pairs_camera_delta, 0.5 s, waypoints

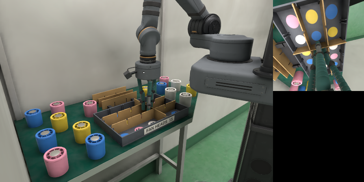R 48 72 779, 2 93 36, 93 12 -35, 22. Base. Camera 389, -1 -93 -36

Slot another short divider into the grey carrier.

position x=-1 y=-30 z=-11 rotation rx=+0.1 ry=+0.0 rz=+0.0
